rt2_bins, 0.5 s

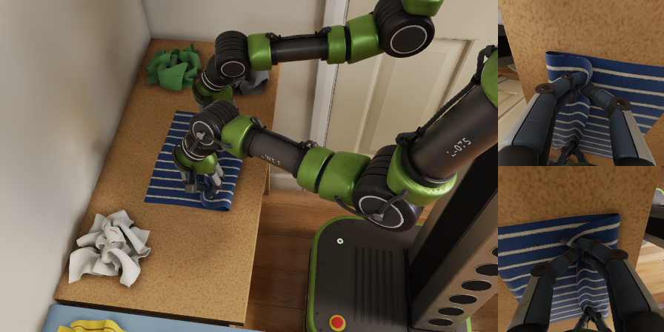R 503 -154 782, -15 1 -99, -99 4 15, 0, tips 0 -6 146, 12 3 147, -12 5 148. L 506 35 783, -15 1 -99, 99 0 -15, 0, tips 0 7 146, 12 -2 147, -12 -5 148. Base. Camera 310 586 1697, 10 -56 -82, -99 -14 -3

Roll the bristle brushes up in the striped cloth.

0 135 128 130 128 128 128 181 128 97 136 128 157 134 128 157 134 135 128 129 128 128 128 176 128 160 136 128 99 133 128 94 133 128 128 128
